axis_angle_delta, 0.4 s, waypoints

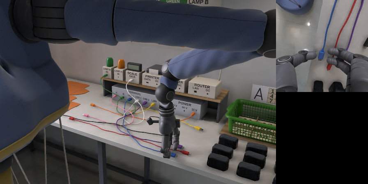R 428 -460 15, 4 -11 -99, 100 8 3, 28, tips 0 -26 159, 15 25 161, -15 25 160. Base. Camera -550 -763 662, 85 39 -35, 42 -91 0

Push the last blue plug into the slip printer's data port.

position: -0.1 0.0 -1.3; rotation: 0.79 -0.61 -0.06 0.1; thumb: 0.0 0.0 0.0; index: 0.0 0.0 0.0; middle: 0.0 0.0 0.0
base: 0.0 0.0 0.0
